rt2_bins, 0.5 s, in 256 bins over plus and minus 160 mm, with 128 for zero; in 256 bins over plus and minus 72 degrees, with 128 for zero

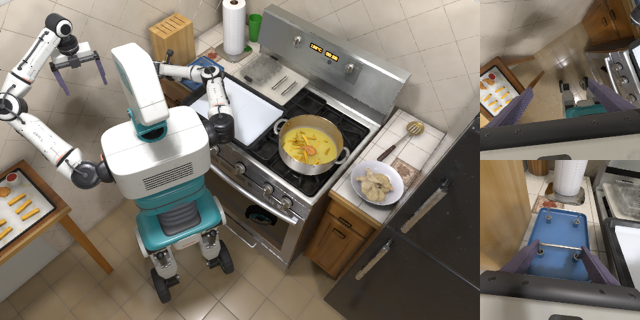R 656 -326 946, 31 -72 -63, -92 -40 0, 95. L 411 157 1261, 0 0 -100, 0 -100 0, 128. Base. Camera -727 76 2227, 51 -26 -82, -43 -90 2

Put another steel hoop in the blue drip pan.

0 128 128 127 127 127 128 86 128 128 128 128 128 128 0 128 128 128
